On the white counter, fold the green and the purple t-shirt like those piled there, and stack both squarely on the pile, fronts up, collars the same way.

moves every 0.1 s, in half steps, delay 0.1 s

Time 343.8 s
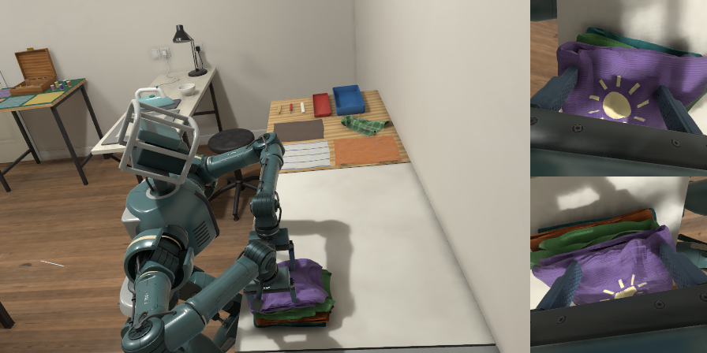C530 R472718448501597526400500502100e419665380 L473717476500599490600500497100e478657557

hold
L500502500
R500500500 L500500500
hold
hold
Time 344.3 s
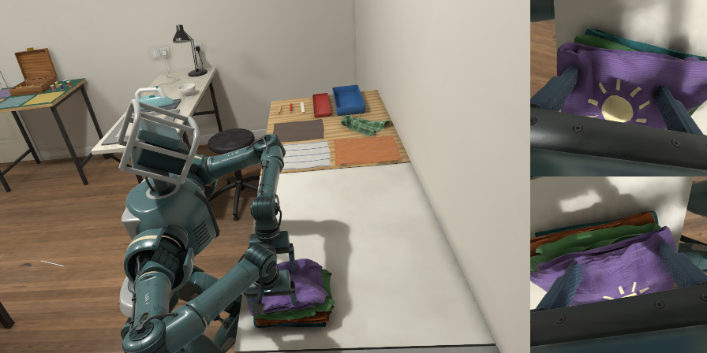C530 R472719448501597526400500502100e419666380 L473718476500599490600500497100e479658557

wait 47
R500504500 L500504500
R500506500 L500506500
R500508500 L500508500
R500508500 L500508500
hold
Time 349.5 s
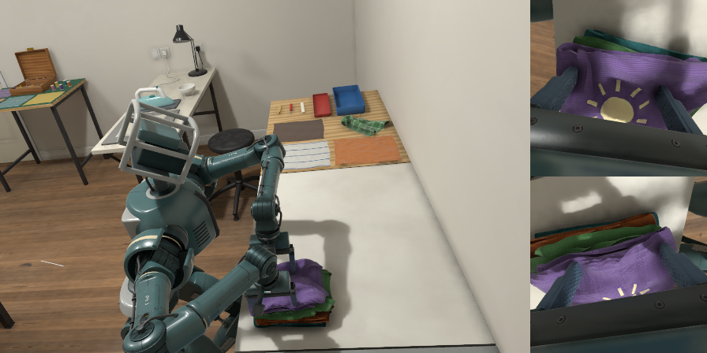C530 R472720448501597526400500502100e419666380 L473719476500599490600500497100e479658557

hold
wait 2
R500488500 L500488500
R500474500 L500474500
R500462500 L500462500
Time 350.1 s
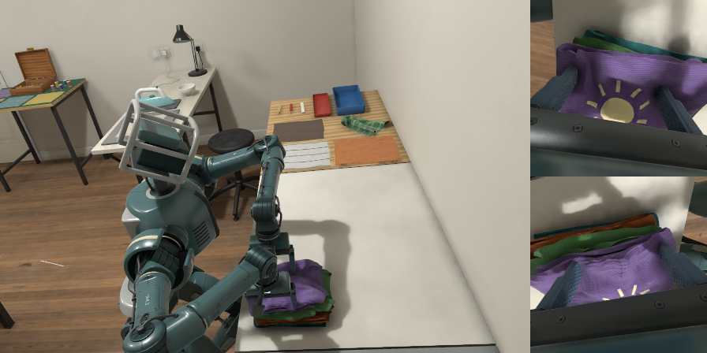C530 R472719448501597526400500502100e419666380 L473718476500599490600500497100e479657557

R500456500e497482503 L500456500
R494452500 L496452500
R487450501501500503500 L488450502499500502500e490472503
R477448504 L480446503
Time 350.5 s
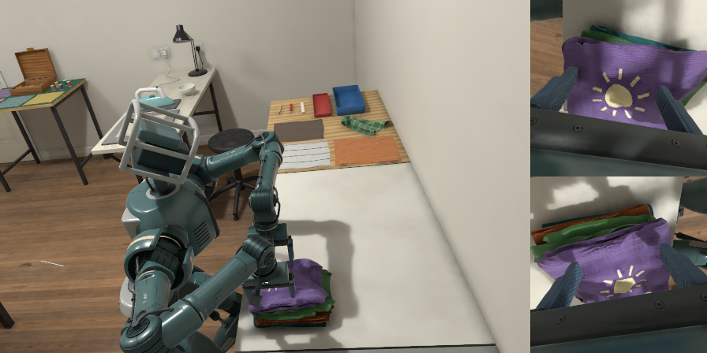C530 R471709448501597526400500502100e418662381 L472708476500599489600500497100e477653557

R472446506500500504500 L474446507500502504500
R467446508500502506500 L469448507
R467450508 L469448507500502504500
R472460506500500504500 L473458504500502504500
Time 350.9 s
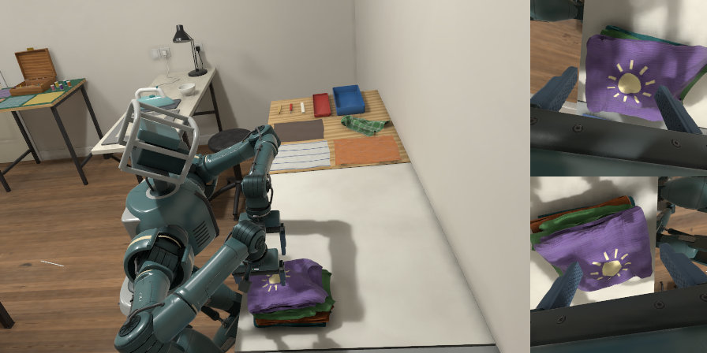C530 R466698449498597526400497503100e416660381 L467697478497599489600503496100e475648558

R478470502 L480470503500500504500
R488482502 L488484502
hold
hold
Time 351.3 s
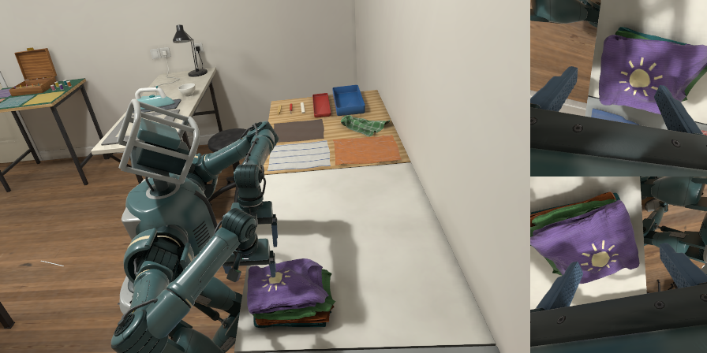C530 R462692450496596526400495503100e415659381 L463691478495599490600505496100e474646558

hold
hold
B499500500
B492500500
B478500501
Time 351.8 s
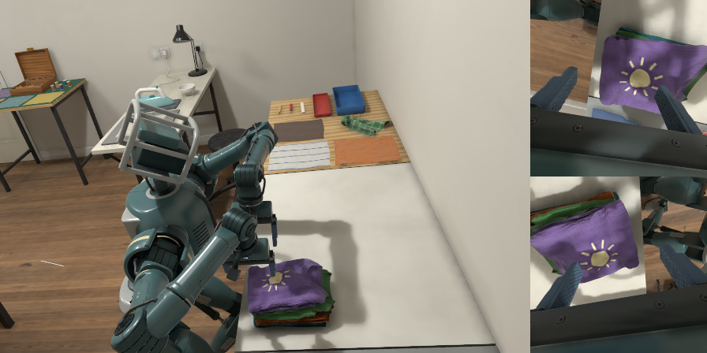C530 R461692450496596526400495503100e414659381 L462692478494599490600505496100e473646558

B462500501
B450500501
B443500501
B441500501
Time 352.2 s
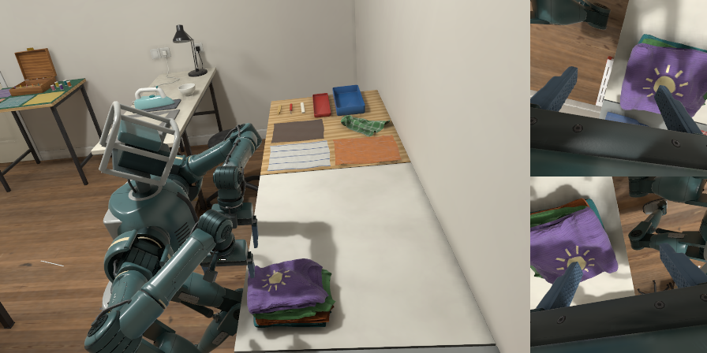C530 R442692451496596526400495503100e396659382 L443691480494599490600505496100e454646560

B444500501
L500500500 B452500501
B465499501
B480499501
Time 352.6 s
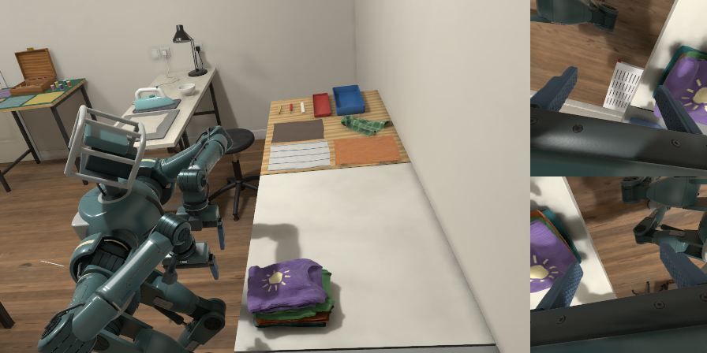C530 R421692452496596526400496503100e375659383 L422691481495599490600505497100e433646561

hold
hold
hold
hold
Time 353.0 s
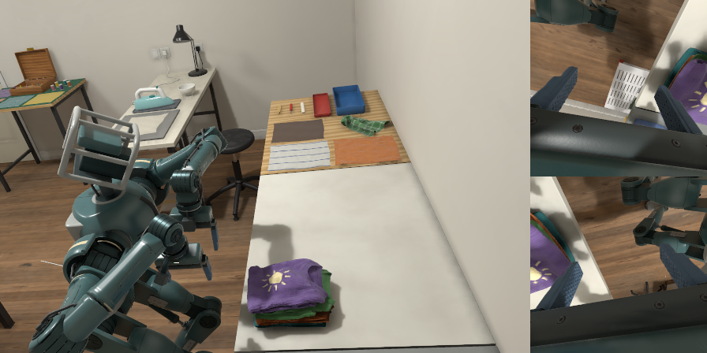C530 R420692452496596526400495503100e374659383 L421691481495599490600505497100e431646561

hold
hold
hold
hold
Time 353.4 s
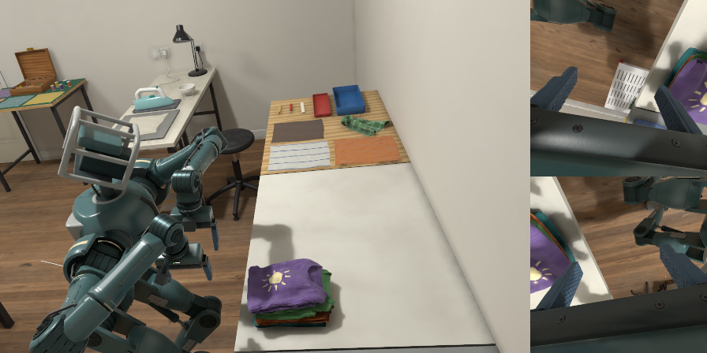C530 R420692452496596526400495503100e374659383 L421691481495599490600505497100e431646561

hold
hold
hold
hold
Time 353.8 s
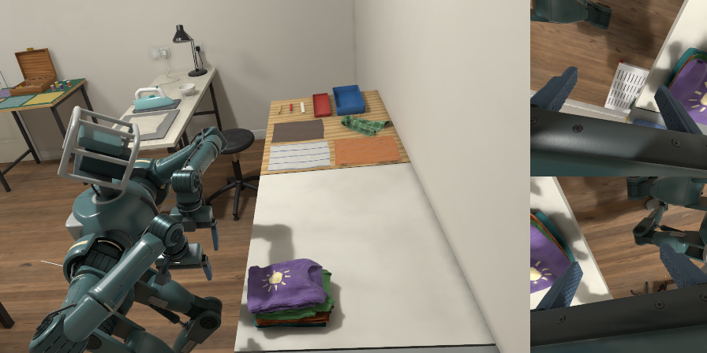C530 R420692452496596526400495503100e374659383 L421691481495599490600505497100e431646561

done
